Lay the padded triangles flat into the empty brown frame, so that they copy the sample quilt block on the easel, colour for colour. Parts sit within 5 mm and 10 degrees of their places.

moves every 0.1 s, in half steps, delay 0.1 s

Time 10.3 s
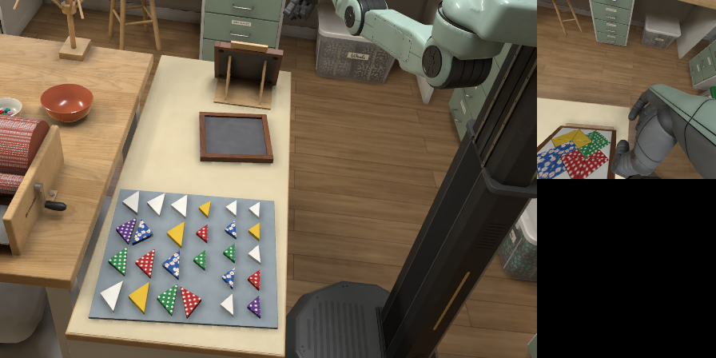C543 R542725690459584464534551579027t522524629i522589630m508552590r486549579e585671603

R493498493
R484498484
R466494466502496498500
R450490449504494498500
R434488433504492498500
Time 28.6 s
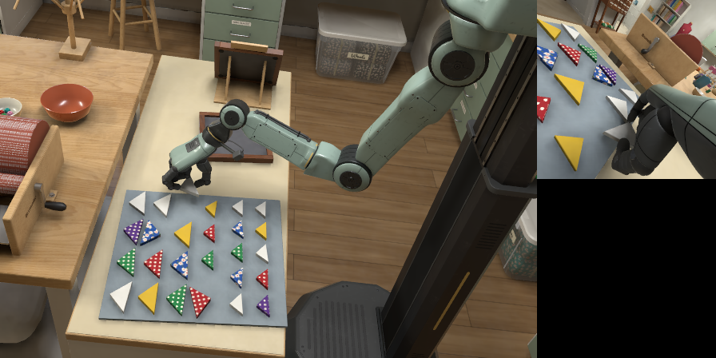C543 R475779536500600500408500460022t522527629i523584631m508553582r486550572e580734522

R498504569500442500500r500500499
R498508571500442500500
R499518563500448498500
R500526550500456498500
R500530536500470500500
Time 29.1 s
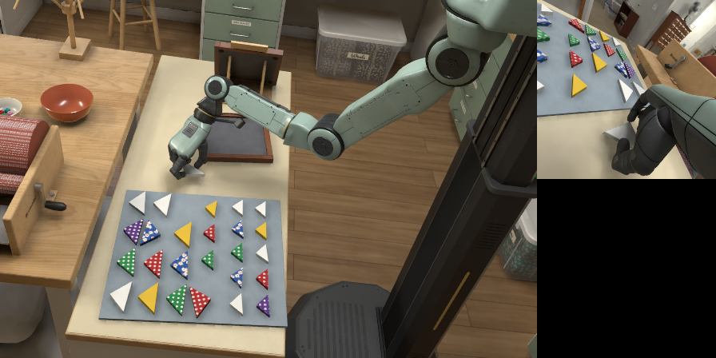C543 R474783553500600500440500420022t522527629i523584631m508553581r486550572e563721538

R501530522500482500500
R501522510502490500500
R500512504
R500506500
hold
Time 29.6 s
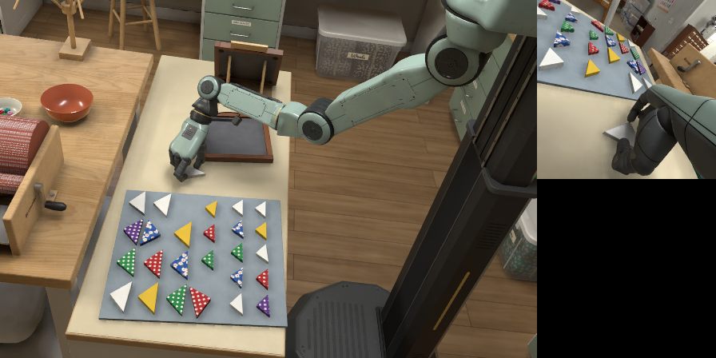C543 R474789556500600500448500415022t522527629i523584631m508553581r486550572e559717542

hold
Ri500497499
Rt500501500i500499500
Rt500499500i500501500
hold
Rt500499500
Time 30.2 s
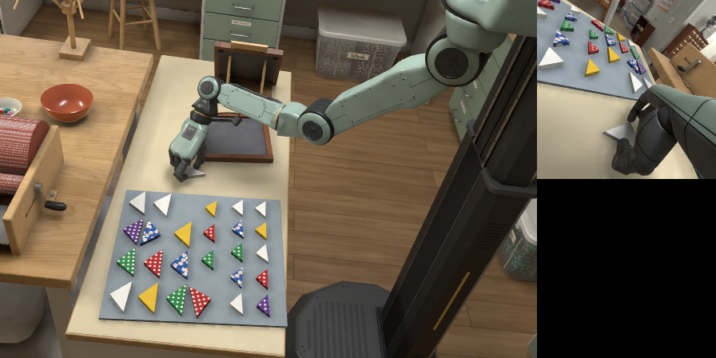C543 R474788556500600500447500415022t522527629i523584631m508553581r486550572e559717542

Rt500496500i500504500m500500504r500499503
Rt500497500i499504500m500500506r500499506
Rm500500507r500499506
Rr500500504
Rm500500503r500500503
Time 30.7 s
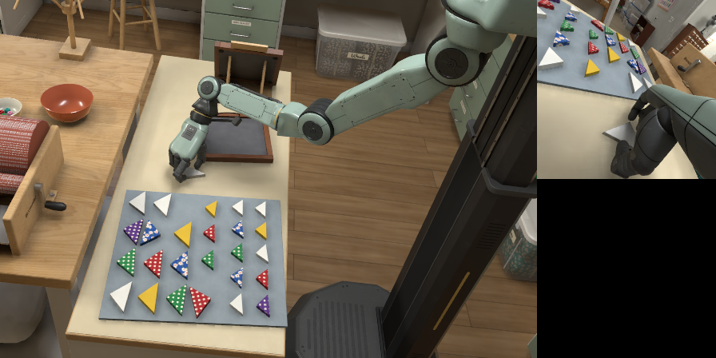C543 R474788556500600500447500415028t522524629i522589631m508552587r487548577e559717542

hold
hold
R500498500
R500494500
R500488500
R500486500500504500500
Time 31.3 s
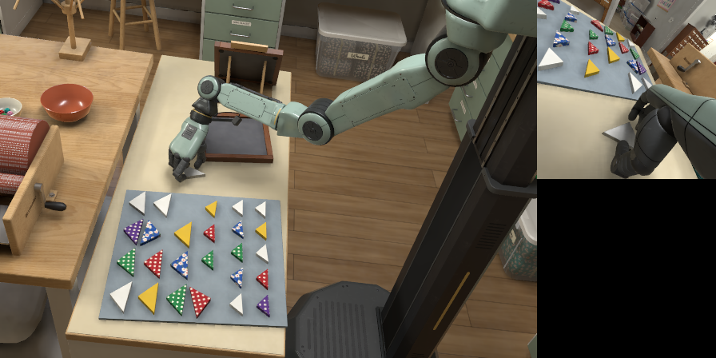C543 R474788556500600500447500415028t522524629i522589631m508552589r487549580e559717542

R500484500500514500500
R500486500500528500500
R500492498500548500500
R502498498500562500500
R500500498500568502500
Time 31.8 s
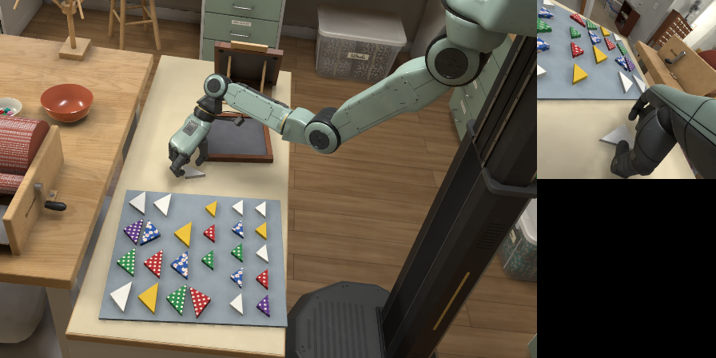C543 R474784556501600500425501433028t522524629i522589631m508552589r487549580e569726536

R500500498500570502500
R500502498500568500500
R498502498500566500500
R498500498502562502500
R500500498502558502500
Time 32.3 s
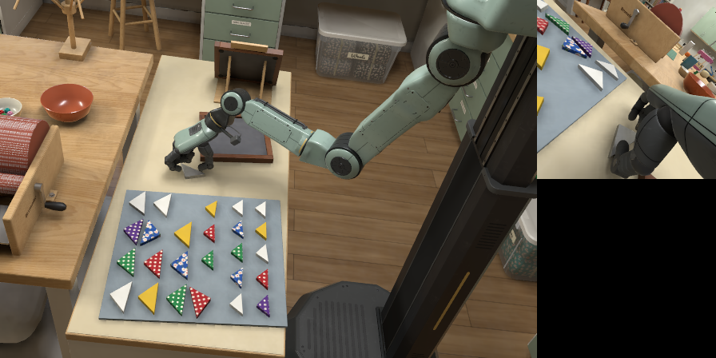C543 R474784556501600499400500492028t522524629i522589631m508552589r487549580e581734525

R500500498502556500500
R498500498502556500500
R500502498502556500500
R500500498502556500500
R498500498502556500500
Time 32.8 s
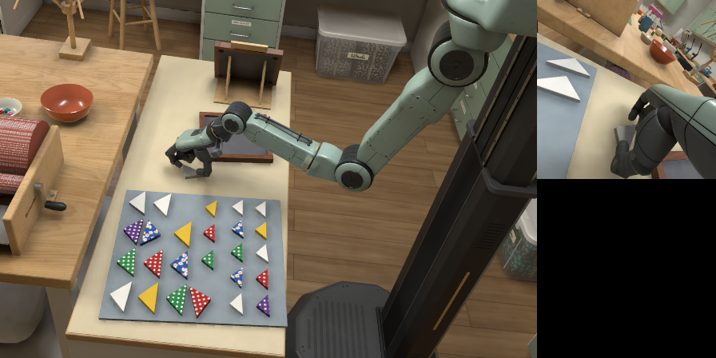C543 R474784556500600499411500546028t522524629i522589631m508552589r487549580e584735519

R498500498502558500500
R498500498502560500500
R498500498500562500500
R500502498500564498500
R498500498502568498500
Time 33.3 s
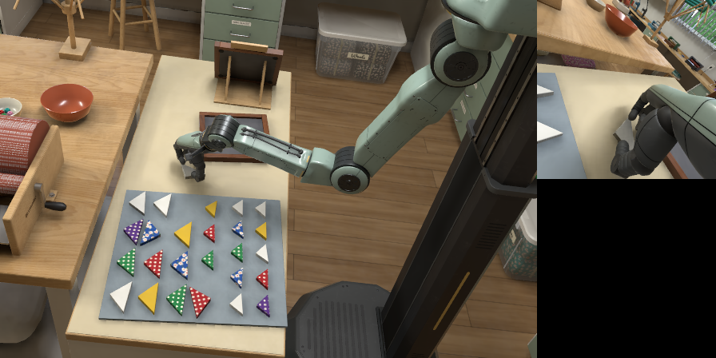C543 R474784556499600499451500587028t522524629i522589631m508552589r487549580e576733516

R498500498502570498500
R498500498500572498500
R500500498500570498500
R500498500500562496500
R500498500500546496500
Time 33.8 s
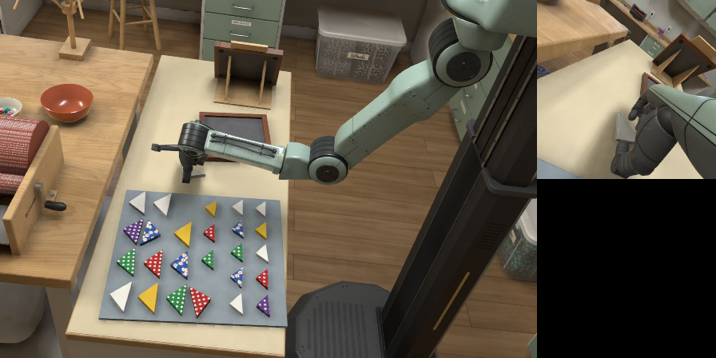C543 R474785555499600500516500599028t522524629i522589631m508552589r487549580e558723515

R500498498500528498500
R500500498500512498500
R500500498500504498500
hold
R500500500
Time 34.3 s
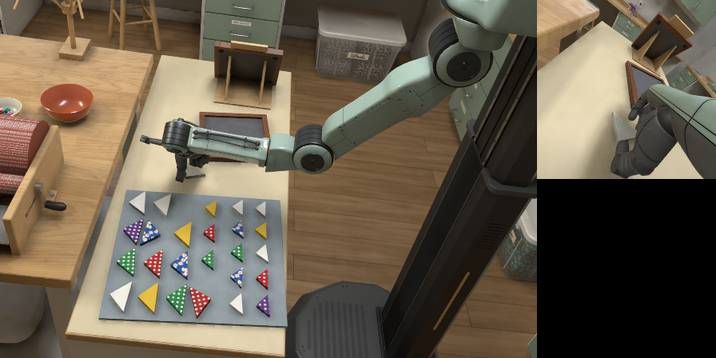C543 R474784555500600501534499594028t522524629i522589631m508552589r487549580e552719515

hold
R502504502
R503516508
R503522510498502500500
R502518504
R500512500
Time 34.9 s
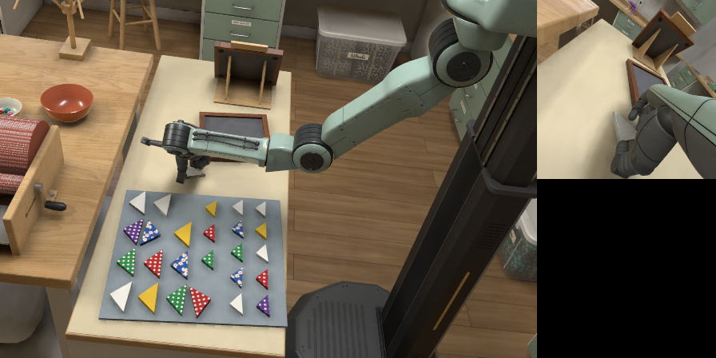C543 R474788557500600500535500594028t522524629i522589631m508552589r487549580e552719516

R500506500
hold
hold
Rt500504500i500497500
Rt500506500i501495500
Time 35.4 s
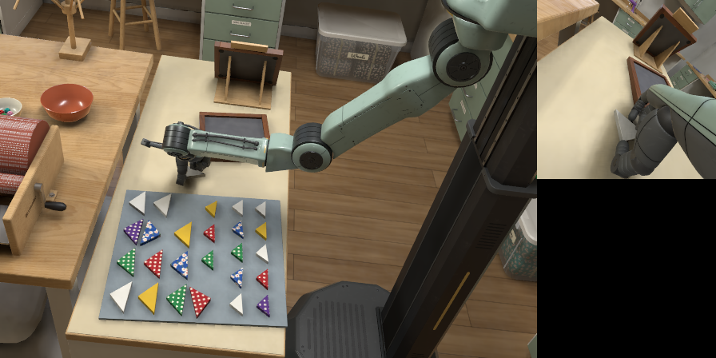C543 R474789557500600500535500594027t522524629i522588631m508552589r487549580e552719516

Ri501495500
Ri501495500
Rt500500499i500498499r500500499
Rt500501499i500497499m500500496r500500496
hold
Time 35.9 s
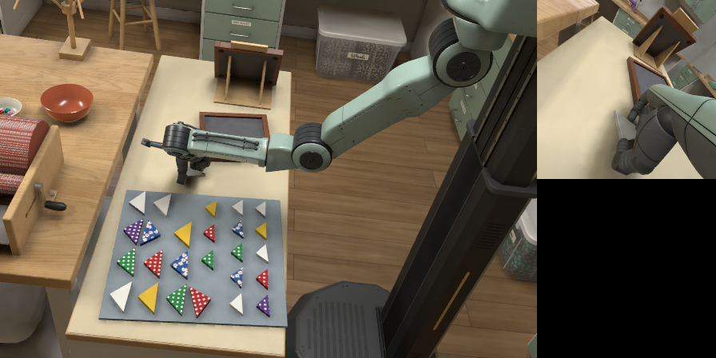C543 R474789557500600500535500594022t522527629i522584631m508552588r487549578e552719516

Rt501504499i501497499m500500496r500500496
Rm500500496r500500497
Rm500500496r500500497
Rt500503499r500501497
R500496500m500500498
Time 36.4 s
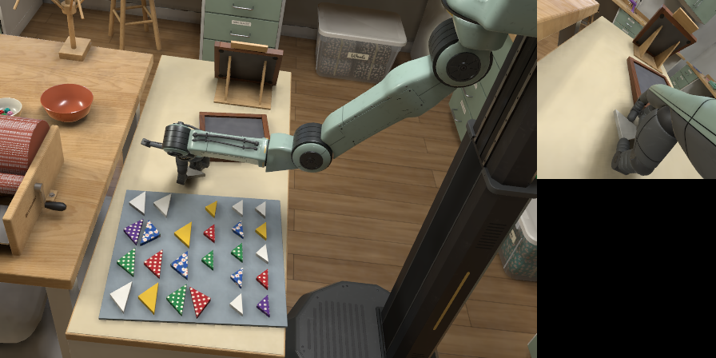C543 R474789557500600500535500594022t522527629i523584631m508552582r487549573e552719516

R500490500
R500478500
R502460500
R506450503500494500500
R517454510500486500500
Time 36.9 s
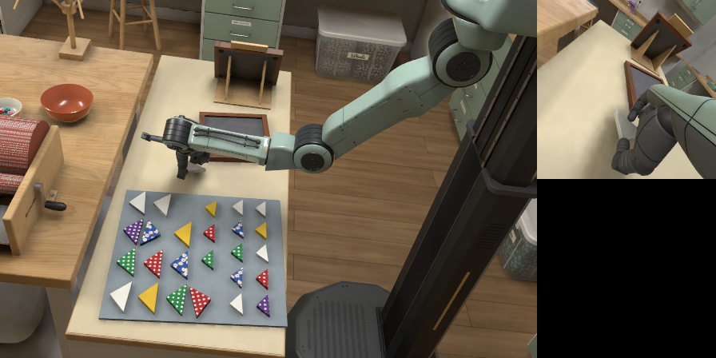C543 R475781557500600500533500594022t522528629i523584631m508553581r487550572e554720516

R532466518500478500500
R547484527500466500500
R558496534500458500500
R569500538502452500500
R575500542502446500500
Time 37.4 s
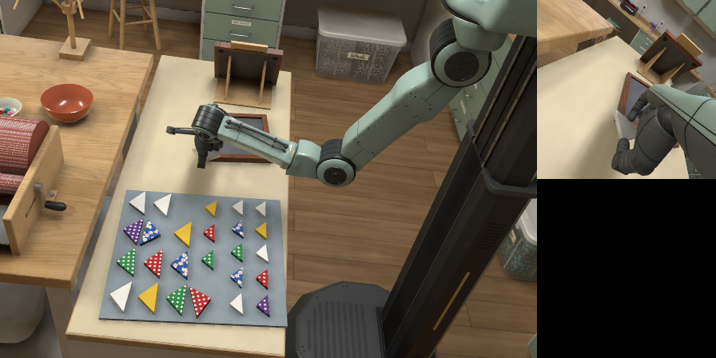C543 R488776565500600500500500600022t522528629i523584631m508553581r487550572e576733517

R578502543500444500500
R577502541500446500500
R575502540502448500500
R569502538502450500500
R565502537500454500500
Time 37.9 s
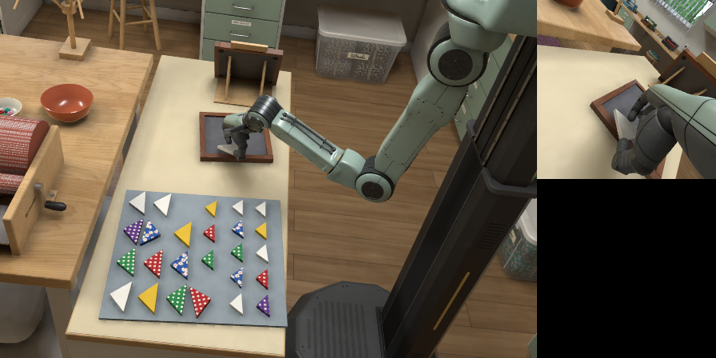C543 R509776576500600500450500587022t522528629i523584631m508553581r487550572e602740515

R562502535500456500500
R562508533500456500500
R562512533500456500500
R549514526502466502500
R530516517502480502500
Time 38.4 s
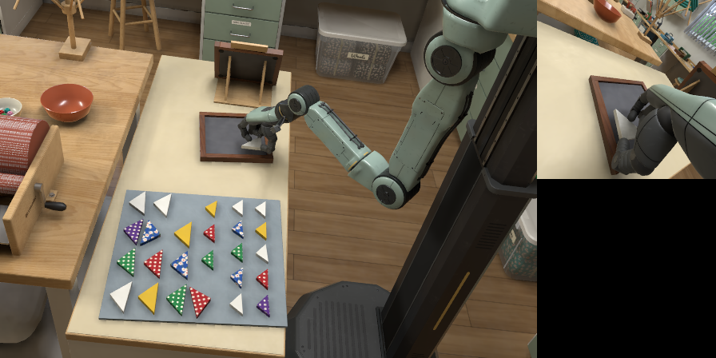C543 R525778585499600500420500560022t522528629i523584631m508553581r487550572e612741512

R515514508500490500500
R504508504500496498500
hold
hold
R500500500
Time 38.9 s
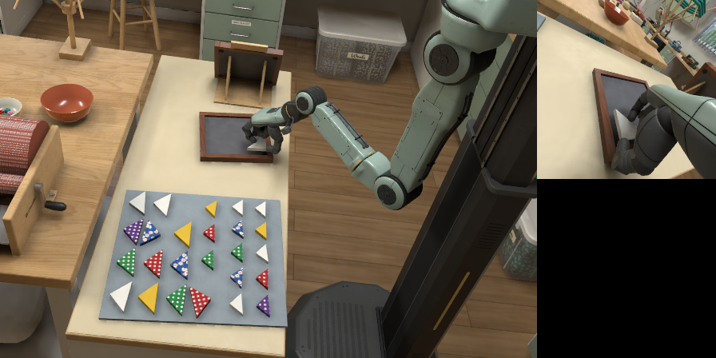C543 R527780586500600500417500556022t522528629i523584631m508552581r487550572e612741512

R504504500500498500500
R506508499500496500500
R504510500500496500500
R502510500
R500512500
R500512500
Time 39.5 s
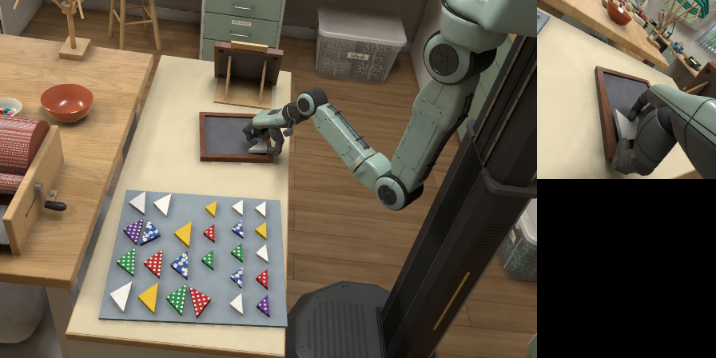C543 R528783586500600500416500554022t522528629i523584631m508553581r487550572e613741511

R502510498
R502508498
R502504498
hold
R502500500
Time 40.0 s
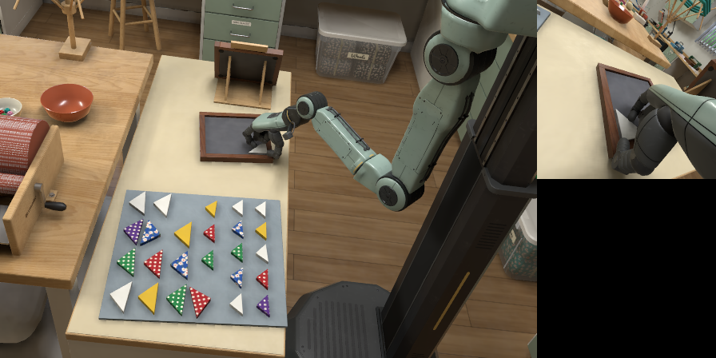C543 R528785586500600500416500554022t522528629i523585631m508552581r487550572e613741511

hold
hold
Rt501502500i500497499
Rt500501500i500499500
Rt500499500i500501500
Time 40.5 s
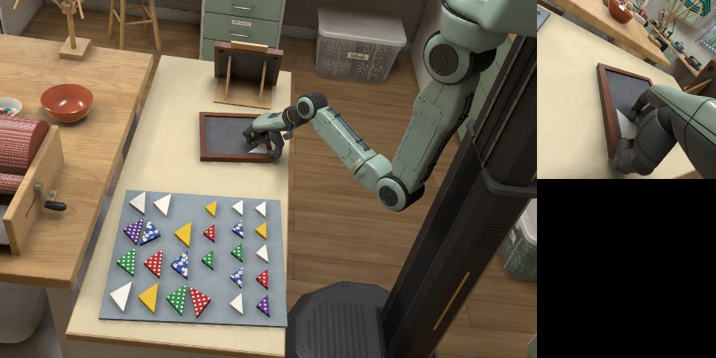C543 R528785586500600500416500554022t523528629i523585631m508553581r487550572e613741511

hold
Rt500498500i500501500
Ri500501500
Rt500497500i500503500m500500501r500500501
Rt499497500i499503500m500500505r500499504
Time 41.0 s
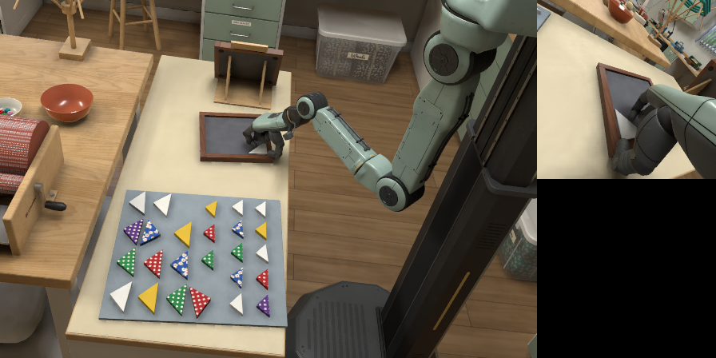C543 R528785586500600500416500554025t523526629i523586631m508552581r487550572e613741510

Rm500500507r500499506
Rm500500506r500499506
Rm500500504
Rr500500502
hold
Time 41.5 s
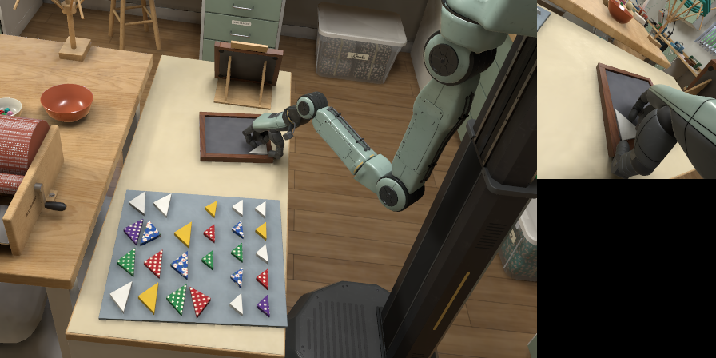C543 R528785586500600500416500554028t522523629i522589631m508552589r487548579e613741510

hold
R500494500
R500488500
R500478498
R495468494
R482466482500496500500
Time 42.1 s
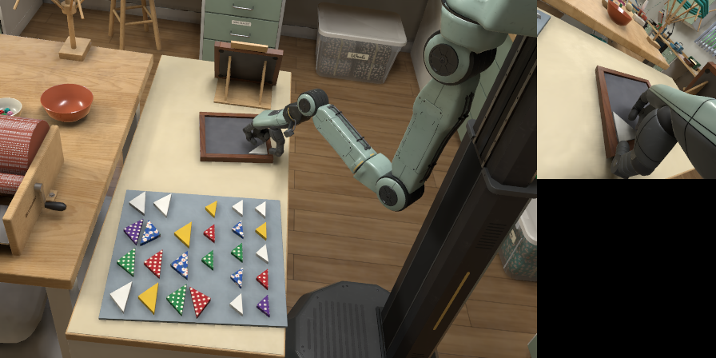C543 R528780585500600500416500554028t522523629i522589631m508552589r487548579e613741511

R464472466500492500500
R439484443500490500500
R419494425498486500500
R408498414498482500500
R405500412500482500500
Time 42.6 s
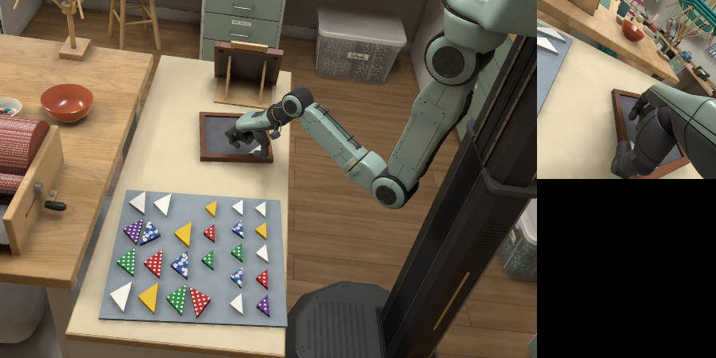C543 R510776569500600500410500544028t522523629i522589631m508552589r487548579e608740513

R405500410500484500500
R405500408498484502500
R405498408498482502500
R405500410498482502500
R403502411498482502500
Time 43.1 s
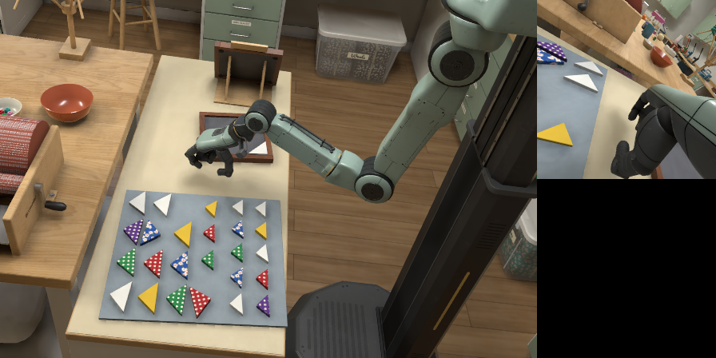C543 R484776543501600501404500529028t522523629i522589631m508552589r487548579e594738515

R405506412498482502500
R412512418498484502500
R421520425498486502500
R443522444498488502500
R466522468
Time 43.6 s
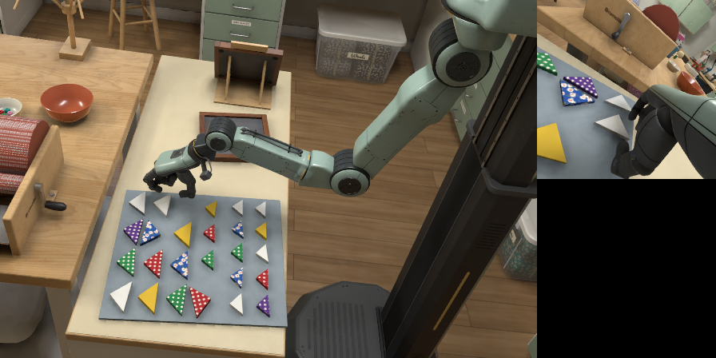C543 R462780522501600501401501515028t522523629i522589631m508552589r487548579e577733513

R484516488498498502500
R496508498
hold
hold
hold
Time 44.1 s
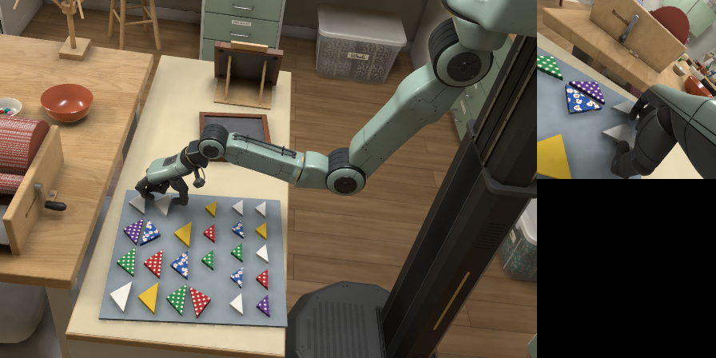C543 R460783520500600500401500514028t522523629i522589631m508552589r487548579e576733513

R494510503
R490520503
R492522501
R498516500
R500508500
